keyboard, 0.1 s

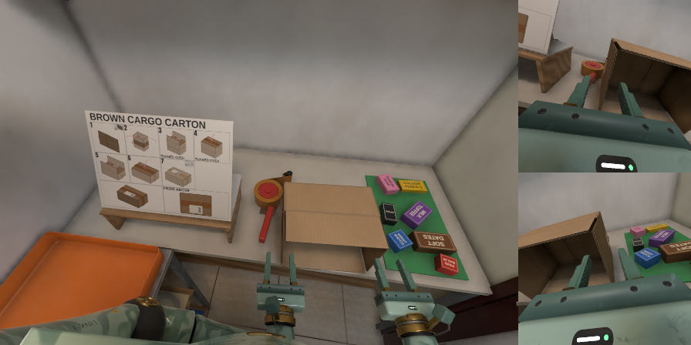R 334 594 209, 3 9 100, 100 2 -3, 49. L 56 607 230, 7 4 100, 100 -2 -7, 50. Base. Head 5 49. Camera 732, 0 75 66, 100 0 0

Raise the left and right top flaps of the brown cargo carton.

R> f1 i1 L> d1
